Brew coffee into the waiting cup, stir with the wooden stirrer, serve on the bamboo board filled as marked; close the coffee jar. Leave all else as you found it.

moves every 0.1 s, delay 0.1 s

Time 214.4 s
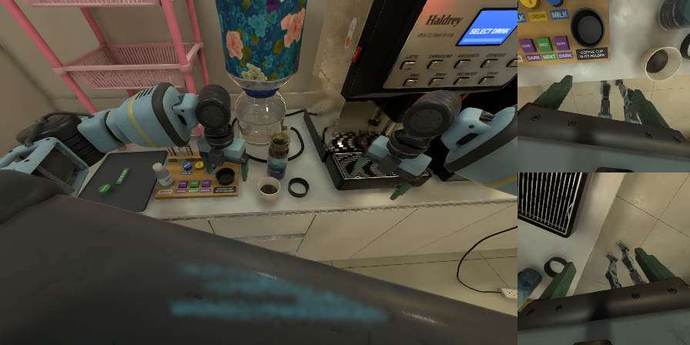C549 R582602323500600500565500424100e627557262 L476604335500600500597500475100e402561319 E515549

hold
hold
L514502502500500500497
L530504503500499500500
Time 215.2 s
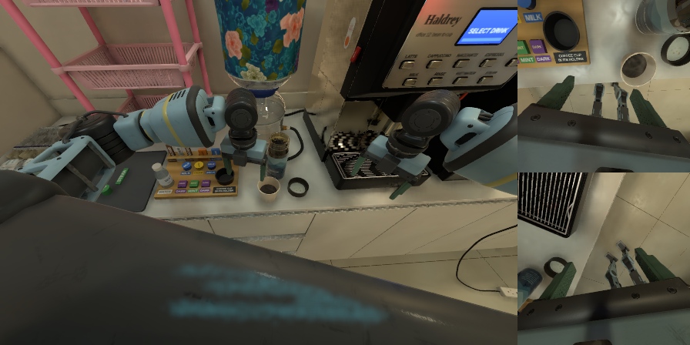C549 R581602323500600500565500424100e627557262 L498609337500600500597500478094e424565326 E515549

L536514504
L526511503
L513507502
hold
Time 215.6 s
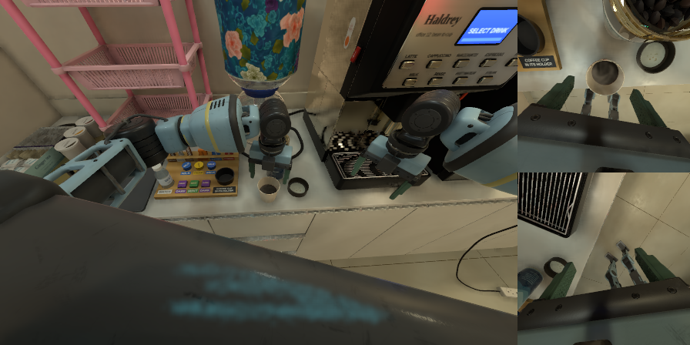C549 R581602323500600500565500424100e627557262 L510614339500600500598500478094e435567326 E515549

hold
L500500500500499500500
hold
hold
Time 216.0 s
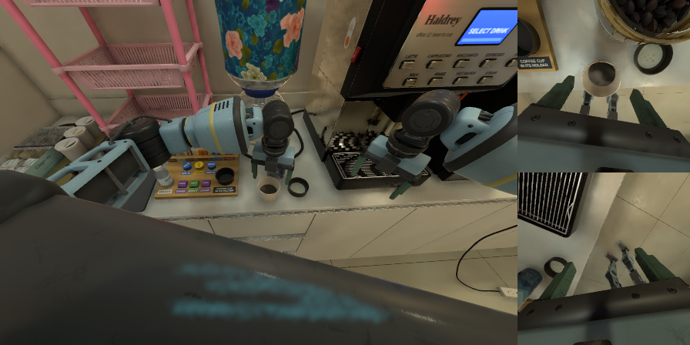C549 R582602323500600500565500424100e627557263 L510614339500600500598500479094e435567326 E515549

hold
hold
hold
hold
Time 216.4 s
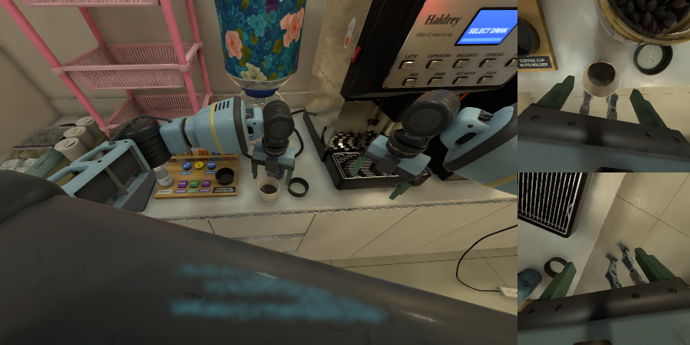C549 R582602323500600500565500424100e627557263 L510614339500600500598500479094e435567326 E515549

hold
L497511500500501500497e496502499
L495521500500501500496e493507498
L496525500e495511497
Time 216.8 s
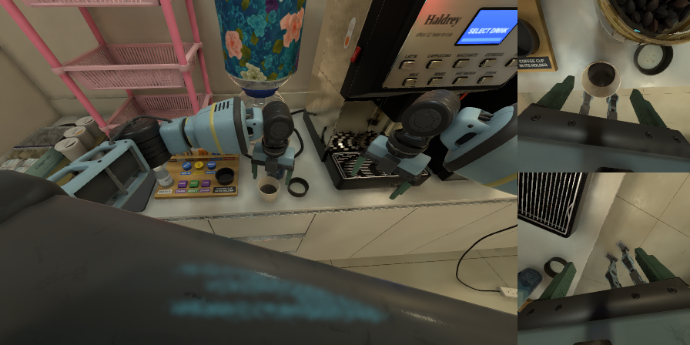C549 R582602323500600500565500424100e627557263 L510617339500600500598500478090e434569326 E515549

L498525501500500499497e497512497
L499524500
L500522500500500500497
L500513500
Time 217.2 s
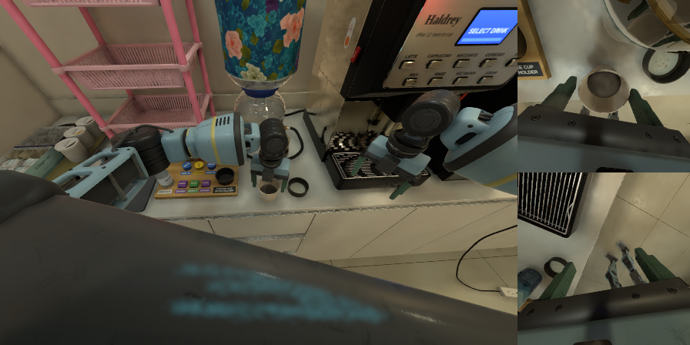C549 R581602323500600500565500424100e627557262 L509628339500600500598500478084e433574325 E515549

L500504500
hold
L500500500500500500497
L500500500500500500496
